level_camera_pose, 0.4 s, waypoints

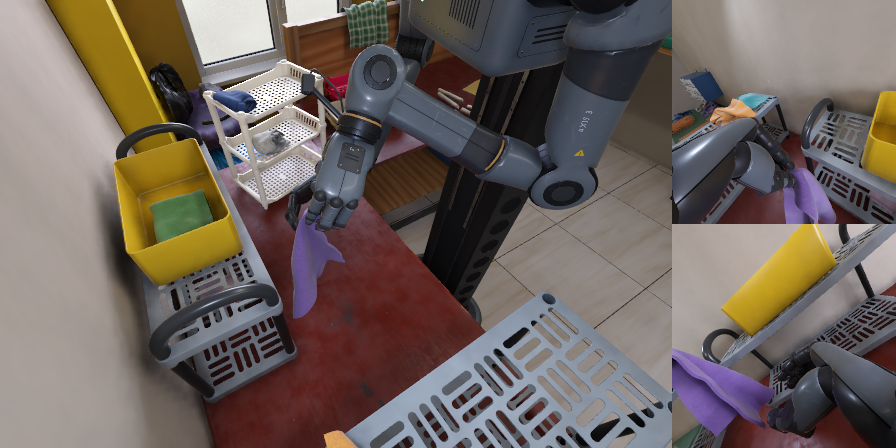R -72 557 497, 19 26 -95, -98 14 -16, 40, tips 17 19 123, 26 75 125, 6 74 124, -15 75 121. L -44 386 358, -36 93 3, 8 0 100, 0, tips 16 -36 125, 24 -52 125, 6 -53 125, -13 -47 121. Base. Camera 743, -2 75 66, 100 3 0
R482639374519526405402514484040t500500500i500500500m500500500r500500500 L489597339464593503508500600000t500500500i500500500m500500500r500500500 B500500500

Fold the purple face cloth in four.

Lt503477491i499514494m500508496
